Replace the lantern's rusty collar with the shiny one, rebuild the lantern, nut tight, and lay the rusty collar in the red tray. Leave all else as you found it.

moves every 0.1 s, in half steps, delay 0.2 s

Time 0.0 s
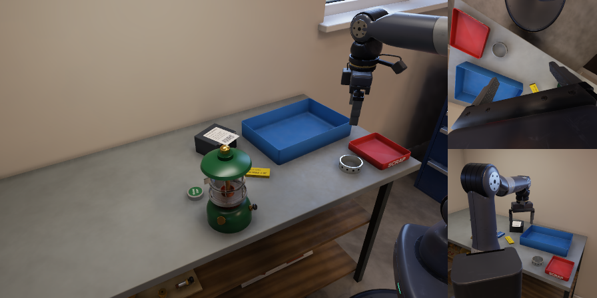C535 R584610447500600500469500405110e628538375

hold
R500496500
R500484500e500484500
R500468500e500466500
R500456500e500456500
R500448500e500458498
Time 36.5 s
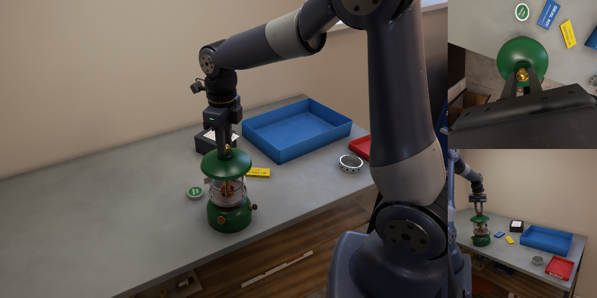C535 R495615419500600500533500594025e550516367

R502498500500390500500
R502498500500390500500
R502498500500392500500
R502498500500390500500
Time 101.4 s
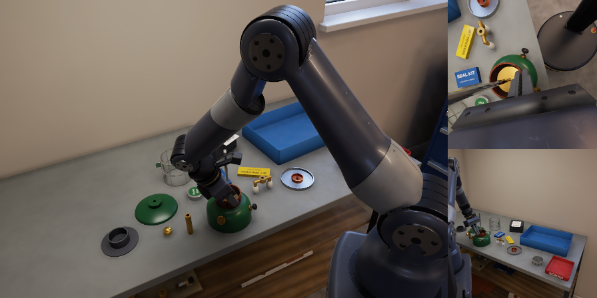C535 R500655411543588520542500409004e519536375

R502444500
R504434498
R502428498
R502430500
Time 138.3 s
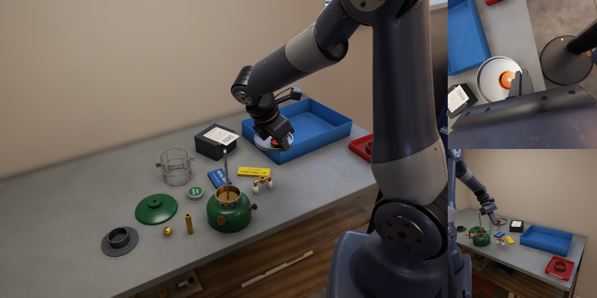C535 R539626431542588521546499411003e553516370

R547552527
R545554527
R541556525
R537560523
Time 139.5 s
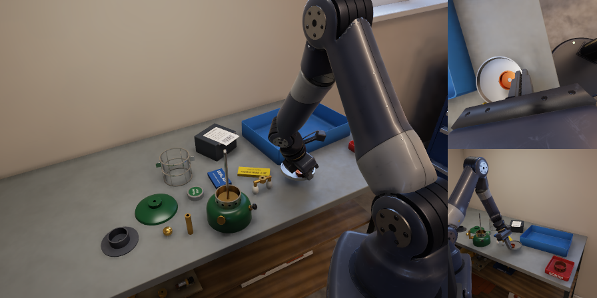C535 R559669444542588521545500411003e548537402

R500524500
R500516500
R500508498
hold
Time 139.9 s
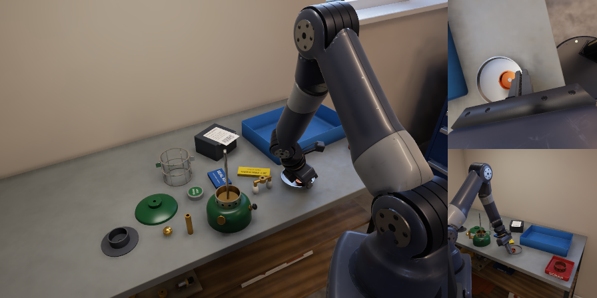C535 R560674444542588521545500411003e546542407

hold
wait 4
R500500500500500500510
R500500500500500500507
hold
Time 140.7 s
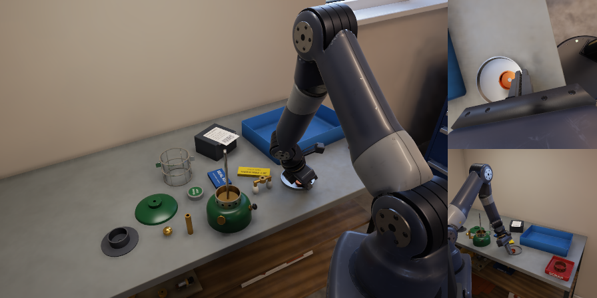C535 R559675444542588521546500411004e546542407

hold
R502498498500504500500
R502496498500512500500
R502494498500514500500
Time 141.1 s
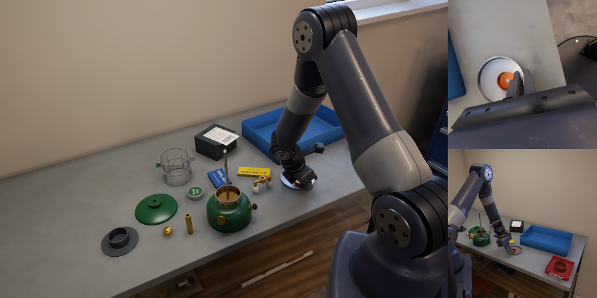C535 R560675444542588521545500410009e546542407

hold
R500498498500502500530
hold
hold
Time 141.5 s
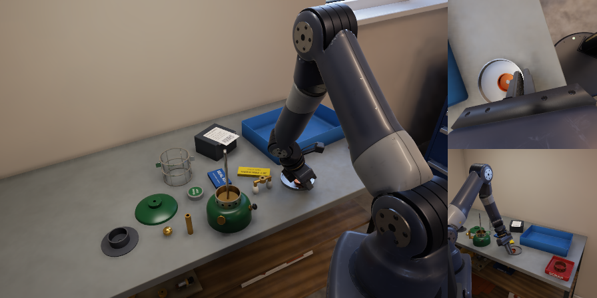C535 R560674444544588518539500408009e546542407

hold
hold
hold
hold
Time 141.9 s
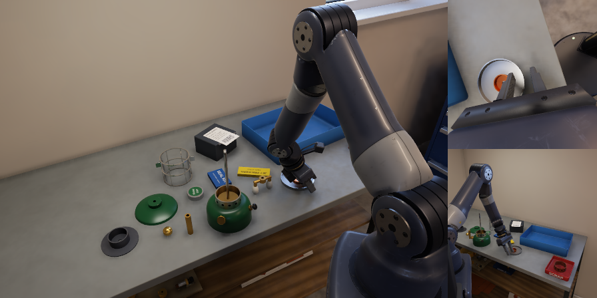C535 R560674444544588518539500408039e546542407

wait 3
R500500498500504500495
R498500496500510500500
R492500496500520500500
R488498494500528500500
R488500492500530500500
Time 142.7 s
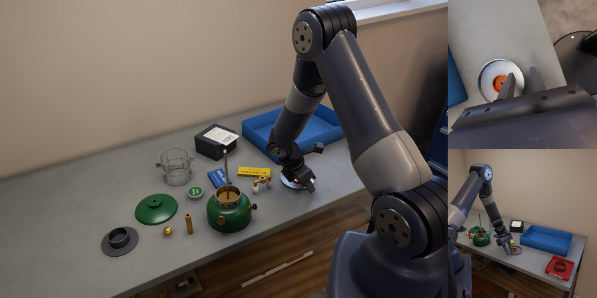C535 R559674443545588516534500406034e545543407

R490500494500526500500
R494498496500516500500
R498498498
hold
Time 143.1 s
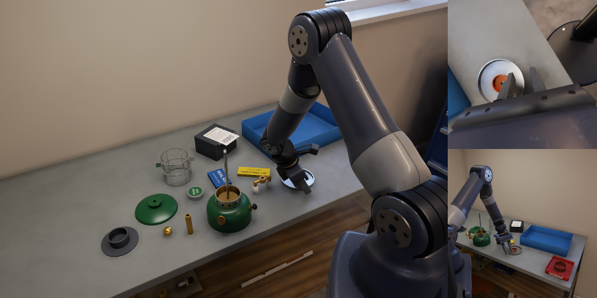C535 R557674442547588506514500401034e544544408

hold
hold
R502500498500500502513
hold
R500498500500500500500
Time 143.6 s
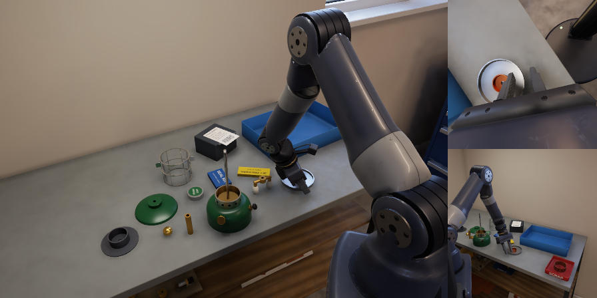C535 R557674442547588506513500401034e544544408

hold
hold
hold
R502500500500498500471
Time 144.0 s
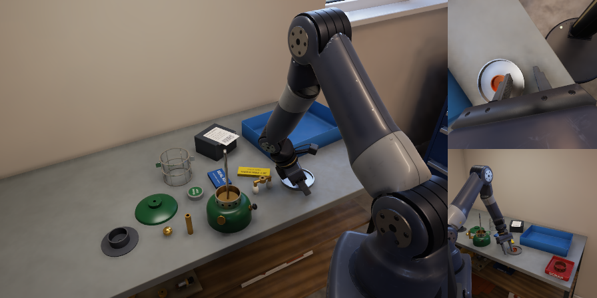C535 R557674442547588506513500401047e544544408

R504500500500492500500
R508500502500482500500
R508500504500474500500
R510500506500470500500
R510498506502470500500
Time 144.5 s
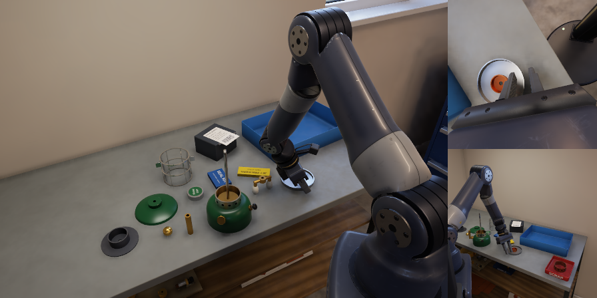C535 R558674443546588510522499403019e545543407

R510498504502474500500
R508500502500480500500
R504500502500486500500
hold
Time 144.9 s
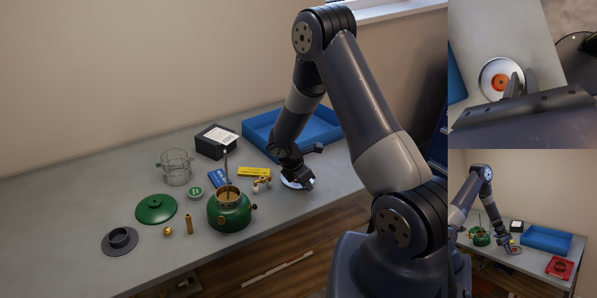C535 R559674444543588520542500409018e546542407

hold
hold
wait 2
R502502500
R502506500500500500482
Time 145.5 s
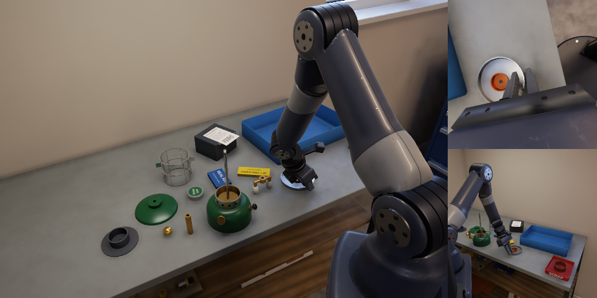C535 R560674444542588522546500411018e546542407

hold
hold
hold
hold
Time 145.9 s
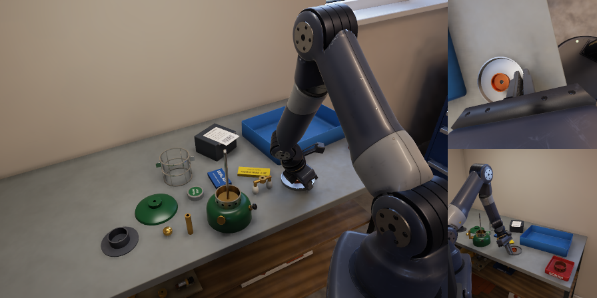C535 R560675444542588522546500411003e546542407

hold
R500492498
R500478498
R500456498
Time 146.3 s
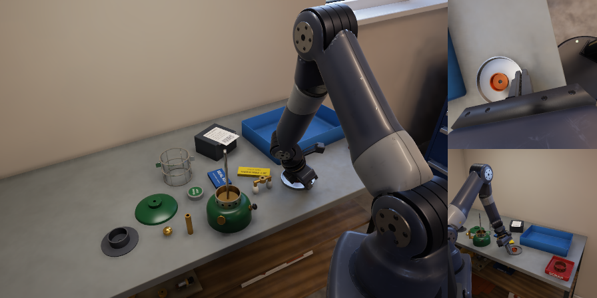C535 R560674444542588521546500411002e546542407

R500444498
R500452498
R502466498
hold
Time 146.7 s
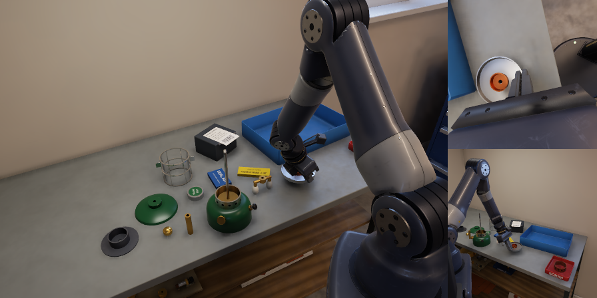C535 R560664444542588522546500411002e549535401

R500494500
R500498500
hold
hold
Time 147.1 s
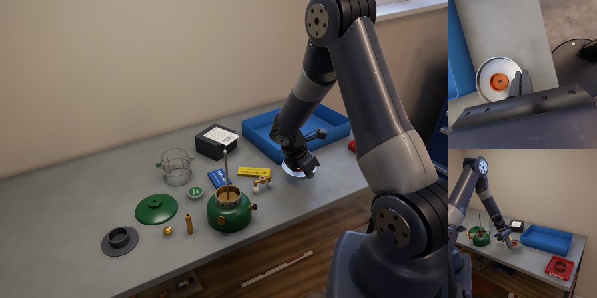C535 R560663444542588522546500411002e550533399

R500488500
R500474500
R498458498
R496444494
R490432490
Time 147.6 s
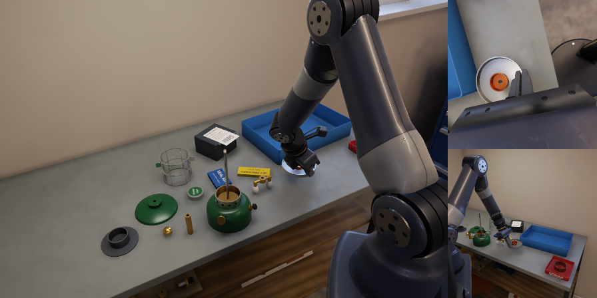C535 R560659444542588522546500411002e551530396

R484430486
R476430483
R470432481
R463436477
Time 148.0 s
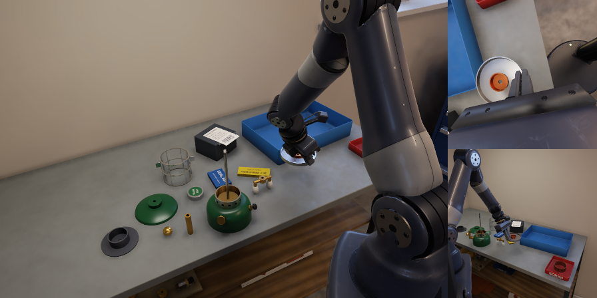C535 R556643442542588522546500411002e554522384

R459444473
R455448471
R453450471
R451454469
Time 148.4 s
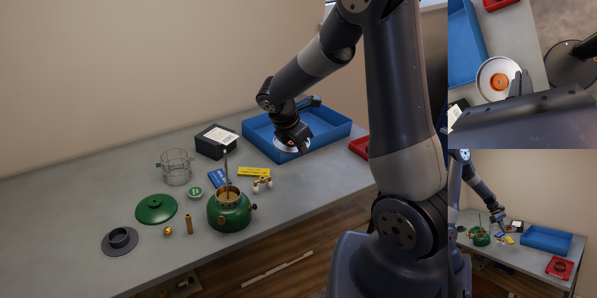C535 R547630436542588522546500411002e555517374

R449456467
R449460467498498500500
R445460465
R445464465
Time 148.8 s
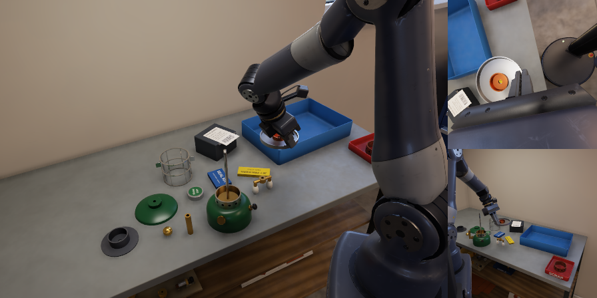C535 R537621430542588522546500411002e555515367

R445466465
R443468463500500502500
R443470463
R443472463
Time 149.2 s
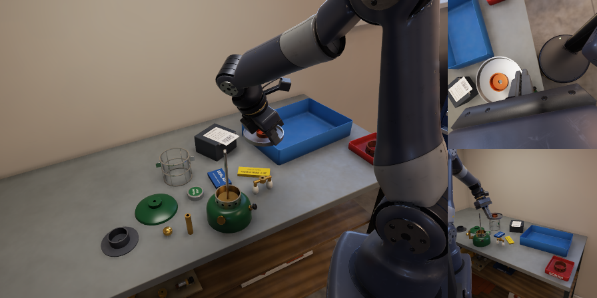C535 R525613422542588522547499412002e553514362

R441474463500498500500
R441480463
R443490463
R453504471
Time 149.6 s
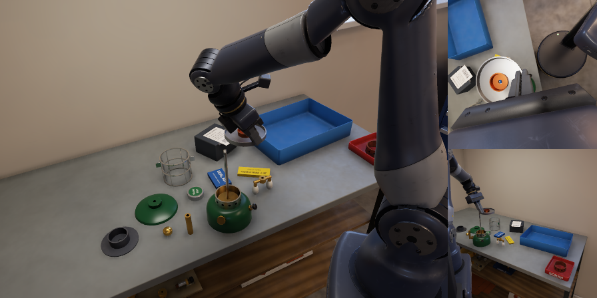C535 R512608414542588523548500412002e549515360

R465516479
R482524488
R494522496
R500512500
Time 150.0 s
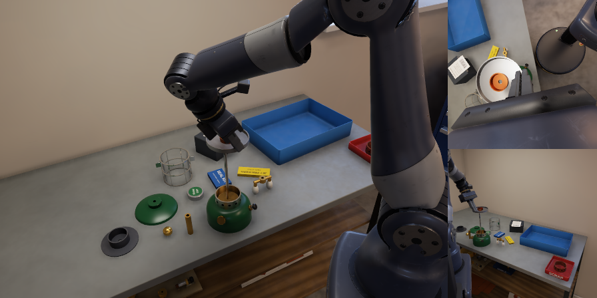C535 R503610408542588522548500412002e544517360

R502504500
hold
R502498500
hold
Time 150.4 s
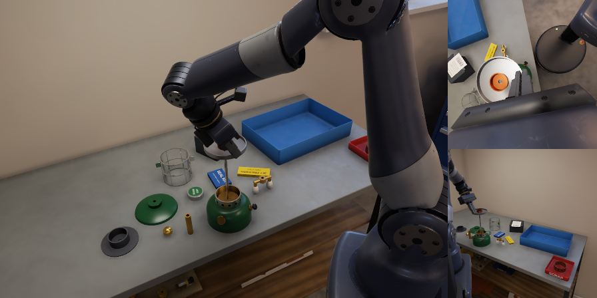C535 R502612408542588522548500412002e543517361

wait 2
R502502500
R500506500
R500508500
R500510498
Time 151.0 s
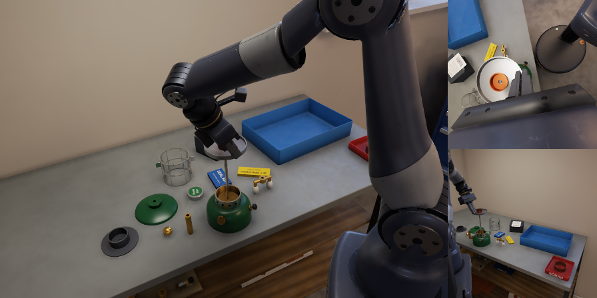C535 R502613408542588522548500412002e543517361

R502510498
R502508498
R504506498
R504506498
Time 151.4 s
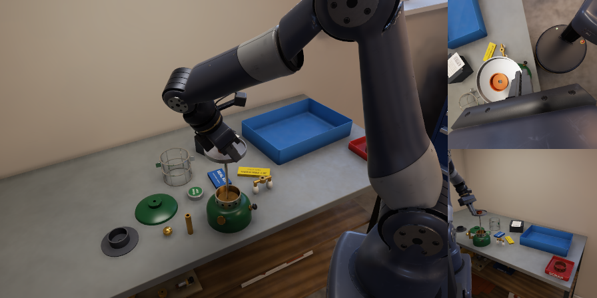C535 R502615407542588522548500412002e542518361

R502508500
R502510500
R502498500500500500500
hold
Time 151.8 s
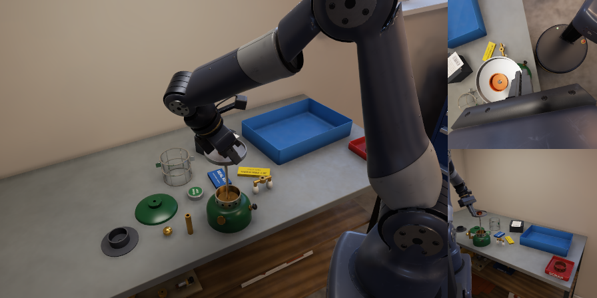C535 R502617407541588523548500412002e541518361

hold
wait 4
R502502498
R502504498
R500506500
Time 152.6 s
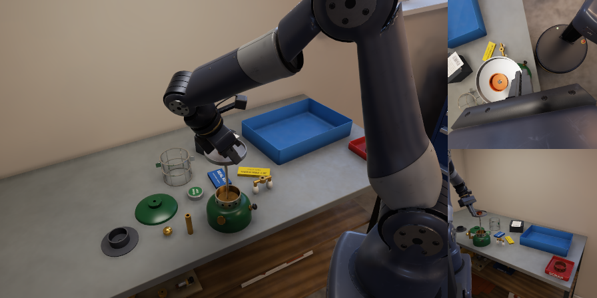C535 R502616407541588523548500412002e541518361

R500510502
R502498500500500500500
hold
hold
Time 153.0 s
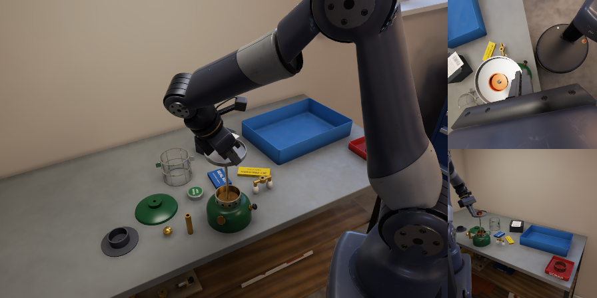C535 R502618407542588523548500412002e541518361

hold
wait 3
R500502500
R498508502
R498506502498500500500
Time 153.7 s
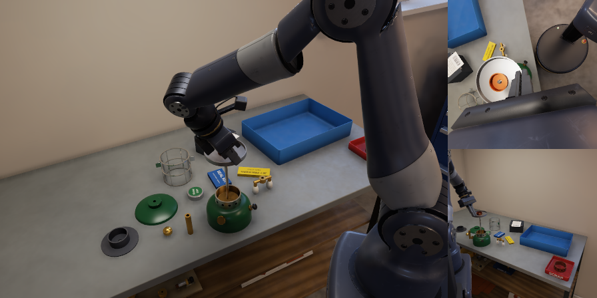C535 R502617407541588523548500412002e541518361

hold
hold
R500500500
R500510500
R500524500
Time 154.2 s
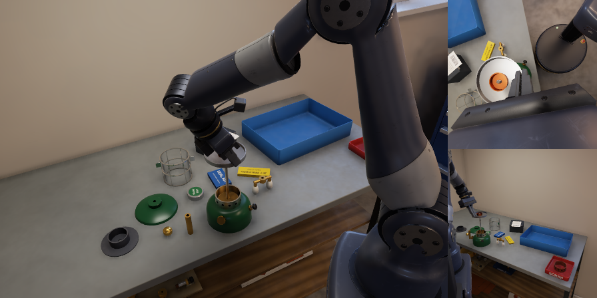C535 R502618407542588522548499412002e540519362

R500540502
R500554502
R500566502
R500568502
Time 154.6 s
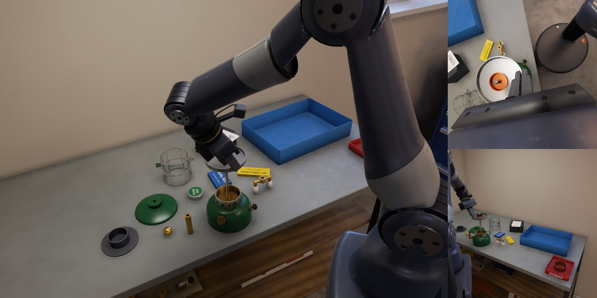C535 R502627407542588522548499412002e536521364

R498568502
R498566502
R498564502
R500556502502500502500
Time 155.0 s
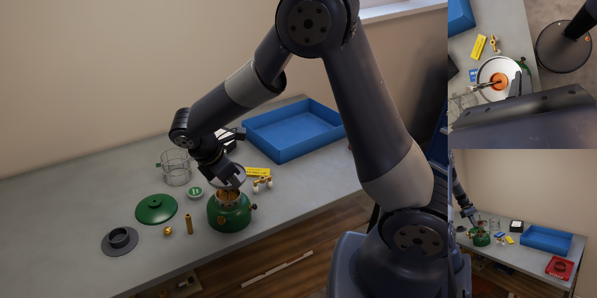C535 R502642407542588522548499412002e528527368

R500540500
R500520500
R500506500
hold
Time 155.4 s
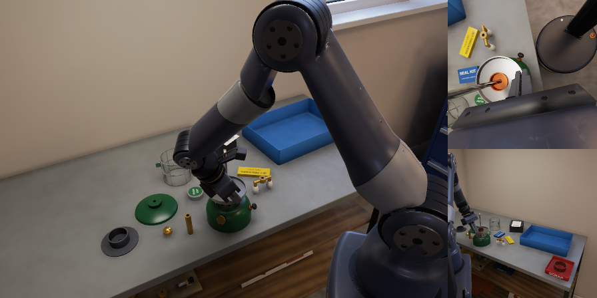C535 R502651407542588522548500412002e523531371

hold
R500500502500500500516
hold
R502500500
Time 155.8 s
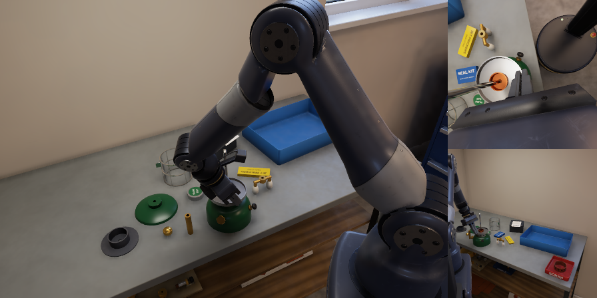C535 R502651407542588522548500412003e523531371

hold
R504490500
R504474500
R502448500
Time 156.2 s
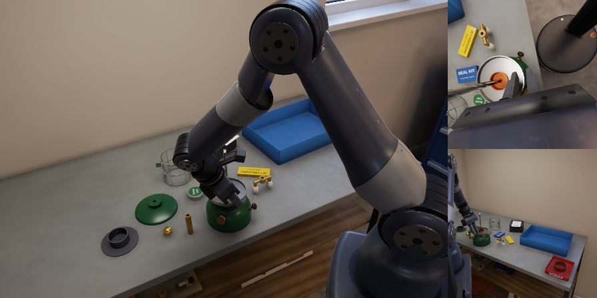C535 R501651408542588522548500412018e523531371

R502422500
R502406498
R504398498
R502398500
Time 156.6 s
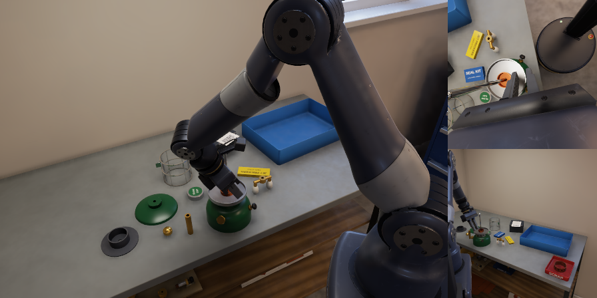C535 R501638408542588523548500412018e532524366

R502400500
R498414498
R490438498
R470474499
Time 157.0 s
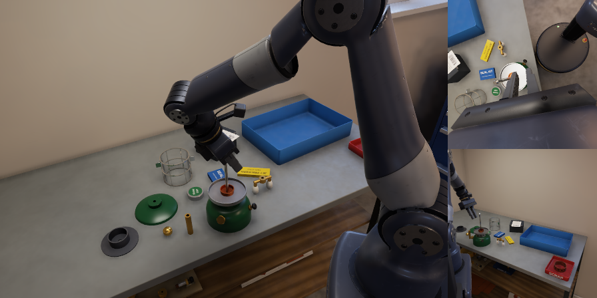C535 R501616408541588523548500412018e542518361

R446510497
R430538496500502500514
R426556496
R426568496500502500500
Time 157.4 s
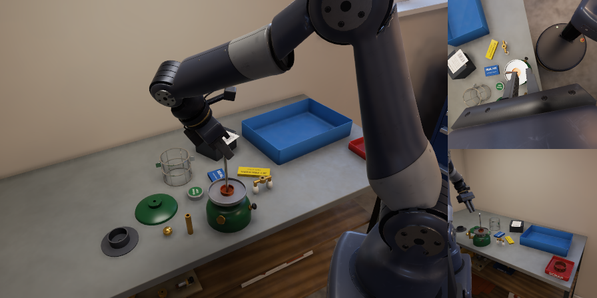C535 R491614407542588522547500412020e534522362

R432574496500502500500
R440580495
R448586497500502502500
R458590497
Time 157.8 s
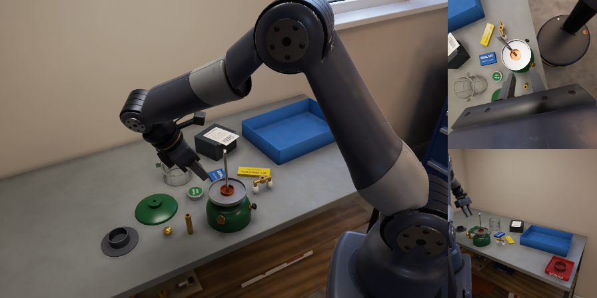C535 R477628406543588522546500411032e518534366

R470590499
R484578498
R494560500
R500532500
